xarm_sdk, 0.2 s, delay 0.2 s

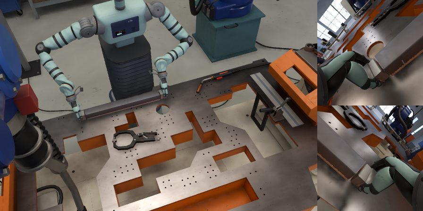R 405 -459 34, 0 6 -100, 100 -7 -1, 42, tips 14 12 105, 16 66 105, 3 67 105. L 458 103 34, 0 -6 -100, -100 8 -1, 42, tips 12 -11 104, 16 -66 105, 2 -66 105. Base. Camera 1731 -369 1435, -63 21 -75, 39 92 -6
right.set_servo_cartesian([405.2, -459.1, 34.3, -179.6, -3.6, 85.9])
right.set_gripper_position(446)
right.move_thumb(13.5, 11.5, 104.6)
right.move_index(16.0, 66.4, 105.3)
right.move_middle(3.1, 66.5, 105.2)
left.set_servo_cartesian([457.6, 103.4, 33.9, -179.6, -3.6, -94.6])
left.set_gripper_position(446)
left.move_thumb(12.0, -11.1, 104.4)
left.move_index(15.8, -65.9, 105.1)
left.move_middle(2.4, -66.2, 105.1)
base.move(0.0, 0.0, 0.0)

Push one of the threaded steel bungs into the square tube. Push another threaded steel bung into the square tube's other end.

right.set_servo_cartesian([406.2, -446.9, 36.8, -179.8, -3.8, 86.1])
right.set_gripper_position(291)
right.move_thumb(15.5, 53.5, 87.6)
right.move_index(17.4, 37.7, 97.1)
right.move_middle(4.4, 50.1, 100.4)
left.set_servo_cartesian([456.4, 90.5, 36.1, -179.6, -3.9, -94.6])
left.set_gripper_position(291)
left.move_thumb(15.5, -53.1, 88.4)
left.move_index(16.6, -37.0, 96.2)
left.move_middle(4.2, -49.5, 100.1)
base.move(0.2, -0.2, 0.0)
